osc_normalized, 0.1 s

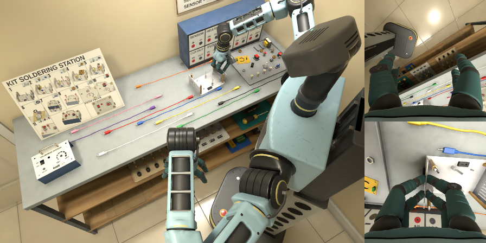R 428 -385 64, 0 0 -100, 46 89 0, 0, tips 19 -4 130, 19 7 130, -19 4 130, -19 -7 130. L 298 243 216, 0 1 -100, 94 35 1, 112, tips 19 66 131, 19 -66 131, -19 -66 131, -19 66 131. Base. Camera 137 479 963, 29 -46 -84, -88 -47 -5

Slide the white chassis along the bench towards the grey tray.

[0.000, 0.000, 0.000, 0.000, 0.000, 0.000, 1.00, 0.000, -0.057, 0.031, 0.000, 0.112, 0.081, 0.000, 0.094, 0.069, 0.000, -0.106, 0.081, 0.000, 0.000, 0.000, 0.000, 0.000, 0.000, -1.00, 0.000, 0.000, 0.000, 0.000, 0.000, 0.000, 0.000, 0.000, 0.000, 0.000, 0.000, 0.000, 0.000, 0.000, 0.000]
